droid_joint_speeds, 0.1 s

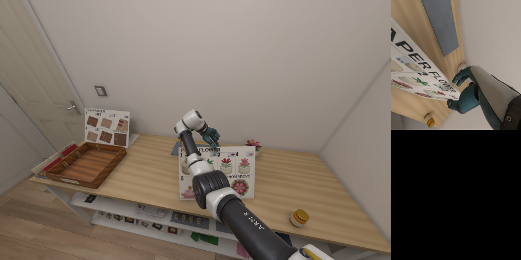R joints 57 -14 46 -47 -102 -1, 577 -223 263, -54 -52 -66, 84 -33 -42, 42, tips 15 18 124, 24 75 126, 6 75 125, -10 40 66, -22 39 60. Torso joints 426. Base. Camera 82 -18 746, 81 -15 -57, -18 -98 0

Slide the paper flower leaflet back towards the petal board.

[0.30, 0.07, -0.09, 0.06, -0.14, -0.15, 0.56, 0.000, 0.000, 0.000, 0.000, 0.000, 0.000, 0.000, 0.000, 0.000, 0.000, 0.000, 0.000, 0.000, 0.000, 0.000, 0.000, 0.000, 0.000, 0.00]
